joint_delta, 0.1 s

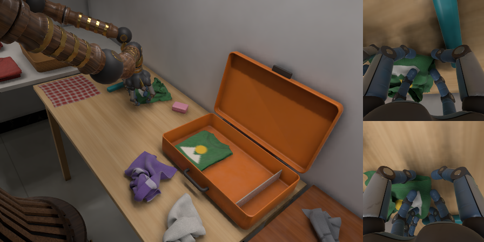R joints -4 48 -70 51 39 -70 -65, 740 128 32, 17 4 -98, -48 87 -5, 54, tips 0 -37 179, 37 0 179, 0 37 179, -38 0 179. L joints 42 56 -95 65 63 -62 -32, 775 259 32, 12 -13 -98, -48 86 -17, 54, tips 0 37 179, 37 0 179, 0 -37 179, -37 0 179. Torso joints 501. Base. Camera 101 -931 850, 52 59 -61, 79 -61 8

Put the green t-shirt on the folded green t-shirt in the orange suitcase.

R496499501493499507499499t500500500i500500500m500500500r500500500 L498497500495497504499499t500499500i500500500m500500500r500500500 B500500500
